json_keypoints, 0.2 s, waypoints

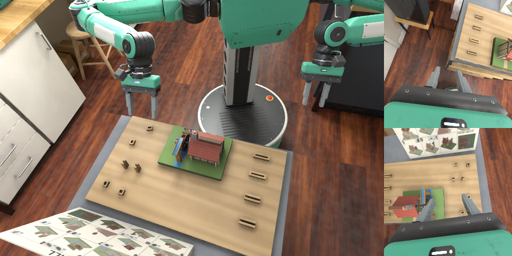R 462 -474 223, 47 -17 -87, -34 -94 0, 70. L 493 77 187, 50 -18 -84, -34 -94 0, 40. Camera 986 -314 848, -57 -1 -82, 11 99 -9
{"right": {"points": [405.8, -453.8, 326.6, 477.3, -432.2, 222.6, 446.8, -516.4, 222.7]}, "left": {"points": [432.9, 98.9, 288.3, 482.9, 48.4, 187.1, 503.4, 104.9, 186.9]}}

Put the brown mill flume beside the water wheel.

{"right": {"points": [403.4, -456.1, 325.7, 474.8, -434.4, 221.6, 444.3, -518.6, 221.6]}, "left": {"points": [434.1, 98.9, 287.9, 483.7, 48.2, 186.5, 504.6, 104.6, 186.3]}}
